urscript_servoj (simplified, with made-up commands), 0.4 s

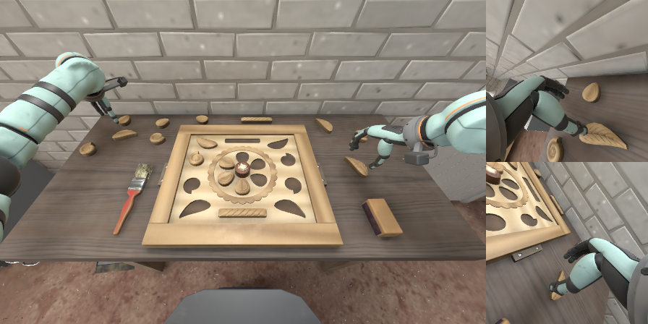R joints 61 102 -49 127 96 -57 48, 473 -307 108, -1 0 -100, 94 33 -1, 52, tips 12 7 105, 17 71 105, 3 72 105. L joints 74 58 -44 57 71 -98 94, 684 461 71, -1 0 -100, -61 -80 1, 67, tips 13 1 105, 18 -79 105, 3 -79 106. Torso joints 182. Base. Head 0 40. Camera 185 0 452, 61 0 -79, 0 -100 0
right: servoj([1.0651, 1.7848, -0.8501, 2.2146, 1.6782, -0.9902, 0.8360])
right: rq_move(91)
right: set_thumb([0.012, 0.007, 0.105])
right: set_index([0.017, 0.071, 0.105])
right: set_middle([0.003, 0.072, 0.105])
left: servoj([1.2962, 1.0065, -0.7656, 1.0030, 1.2385, -1.7050, 1.6476])
left: rq_move(42)
left: set_thumb([0.013, 0.001, 0.105])
left: set_index([0.018, -0.079, 0.105])
left: set_middle([0.003, -0.079, 0.106])
set_torso([0.182])
set_base([0.000, 0.000, 0.0000])
set_head([-0.0008, 0.7008])

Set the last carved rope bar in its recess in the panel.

right: servoj([1.0596, 1.8194, -0.8455, 2.2435, 1.6774, -0.9680, 0.8391])
right: set_middle([0.003, 0.071, 0.105])
left: servoj([1.2803, 1.0353, -0.7560, 1.0609, 1.2564, -1.7314, 1.6782])
set_base([0.053, 0.000, 0.0001])
